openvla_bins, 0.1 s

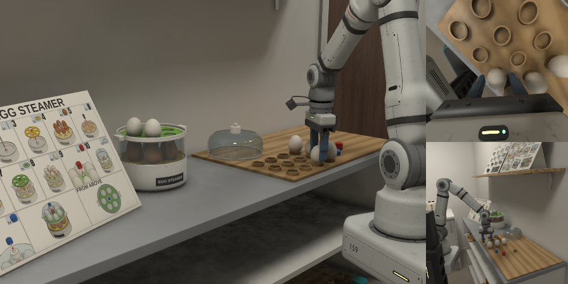R 302 33 1698, -1 97 23, -23 -23 95, 54. Base. Camera 477, 0 -97 -24

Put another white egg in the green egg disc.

128 128 128 128 128 128 114 128 128 128
